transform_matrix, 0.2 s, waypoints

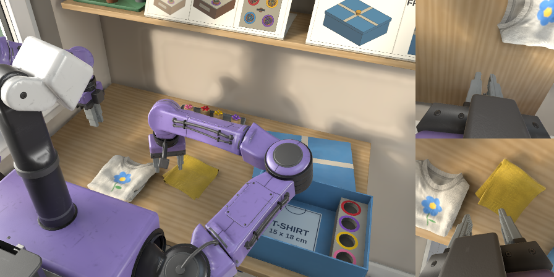R 435 -16 89, 16 10 -98, 54 -84 0, 55. L 512 283 112, 0 -9 -100, -100 -1 0, 16. Base. Camera -247 -410 841, 71 28 -64, 38 -93 1
right matrix: 0.828 0.537 0.159 0.435 0.527 -0.843 0.104 -0.016 0.190 -0.002 -0.982 0.089; gripper: 0.055
left matrix: 0.013 -1.000 -0.002 0.512 -0.996 -0.013 -0.086 0.283 0.086 0.003 -0.996 0.112; gripper: 0.016
base: 0.000 0.000 0.000

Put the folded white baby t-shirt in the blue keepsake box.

right matrix: 0.916 0.383 0.120 0.426 0.379 -0.924 0.051 0.023 0.130 -0.001 -0.991 0.091; gripper: 0.058
left matrix: 0.013 -1.000 0.004 0.511 -0.996 -0.013 -0.088 0.283 0.088 -0.002 -0.996 0.112
